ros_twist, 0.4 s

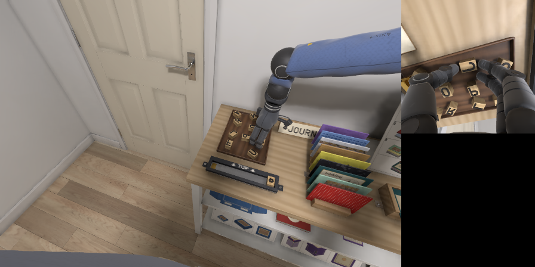R 738 28 33, 0 0 -100, -97 25 0, 41, tips 0 -33 177, 15 31 178, -15 31 178. Base. Camera 130 31 664, 61 29 -73, 43 -90 0

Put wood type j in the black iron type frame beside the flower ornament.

twist: {linear: {x: 0.001, y: -0.001, z: -0.004}, angular: {x: 0.00, y: 0.00, z: 0.00}}
gripper: {position: 0.031}
thumb: {thumb_x: 0.000, thumb_y: 0.012, thumb_z: 0.000}
index: {index_x: 0.000, index_y: -0.013, index_z: 0.000}
middle: {middle_x: 0.000, middle_y: -0.013, middle_z: 0.000}
cmd_vel: {linear: {x: 0.000, y: 0.000}, angular: {z: 0.000}}
